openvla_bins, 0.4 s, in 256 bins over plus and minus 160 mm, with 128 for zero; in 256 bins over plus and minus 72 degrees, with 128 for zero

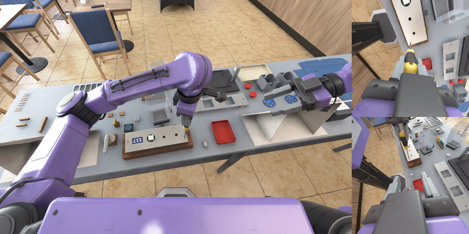R 315 -43 453, -82 31 48, 0 -84 54, 56. L 41 5 498, 2 54 84, 32 -80 50, 31. Base. Head 0 57. Camera 680, 0 -54 -84

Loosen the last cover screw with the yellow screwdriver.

128 128 128 128 128 128 152 128 131 133 128 128 128 61 128 128 128 128 128
